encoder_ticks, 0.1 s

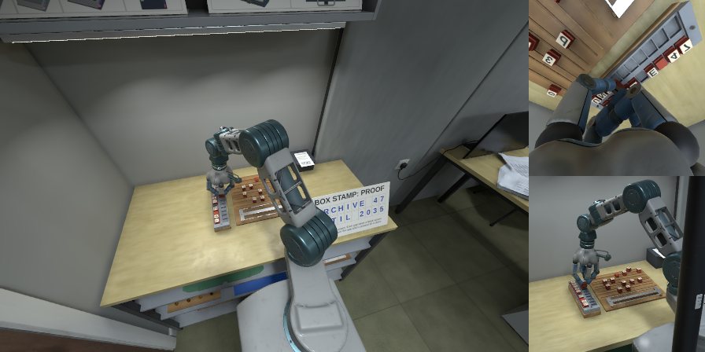R joints 10 -35 37 90 -10 50 -58, 612 201 78, 0 12 -99, -1 99 12, 13, tips 0 -16 158, -23 0 97, 0 17 158, 15 0 128. Torso joints 578. Base. Camera 19 143 752, 68 -17 -71, -24 -97 0
2156,1652,2464,3075,1938,2616,1390,13,0,-16,158,-23,0,97,0,17,158,15,0,128,578,0,0,2048

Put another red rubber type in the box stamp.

2159,1655,2467,3076,1928,2610,1392,0,0,-10,155,-23,0,98,0,9,155,18,0,125,578,0,0,2048
